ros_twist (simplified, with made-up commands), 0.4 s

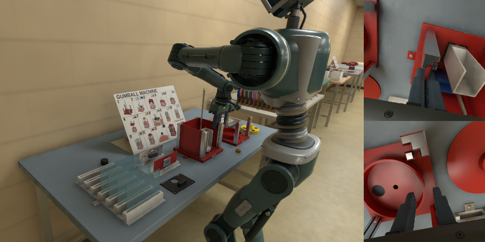R 396 -280 806, 1 0 -100, 100 0 1, 28. L 326 -75 851, 15 0 -99, 1 100 0, 3. Base. Camera -232 909 1255, 58 -74 -33, -77 -63 6

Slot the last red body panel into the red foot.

right_twist: {linear: {x: 0.000, y: 0.000, z: 0.000}, angular: {x: 0.00, y: 0.00, z: 0.00}}
right_gripper: {position: 0.028}
left_twist: {linear: {x: 0.000, y: 0.002, z: -0.007}, angular: {x: 0.00, y: 0.00, z: 0.00}}
left_gripper: {position: 0.000}
cmd_vel: {linear: {x: 0.000, y: 0.000}, angular: {z: 0.000}}
